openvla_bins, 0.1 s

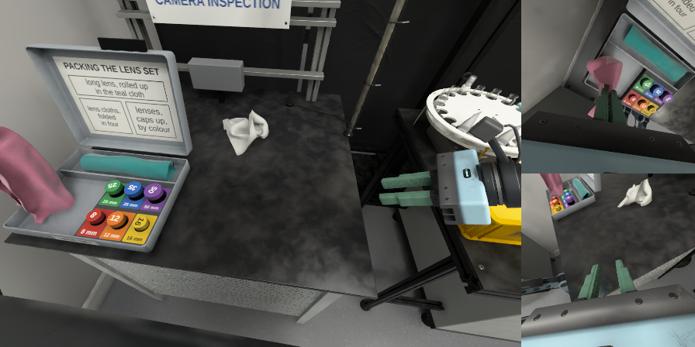R 234 32 394, -71 14 69, 43 -69 58, 28. L -495 -62 376, 0 64 77, 98 -15 12, 4. Base. Head 8 50. Camera 464, 0 -64 -77

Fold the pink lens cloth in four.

128 128 128 128 128 128 66 133 132 131 128 130 130 0 128 128 128 128 128
